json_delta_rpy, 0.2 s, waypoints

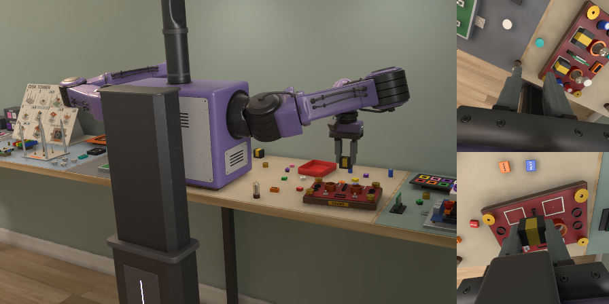R 478 -302 118, 0 0 -100, 7 -100 0, 35. L 385 289 183, 0 0 -100, 32 -95 0, 32. Base. Camera -993 -823 600, 80 53 -28, 53 -84 -5

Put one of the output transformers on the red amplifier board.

{"right": {"position": {"x": 1.4, "y": -41.0, "z": -36.4}, "rotation": {"roll": -0.5, "pitch": 0.1, "yaw": 4.4}, "grip": 0.00}, "left": {"position": {"x": 0.0, "y": 0.3, "z": -0.2}}}
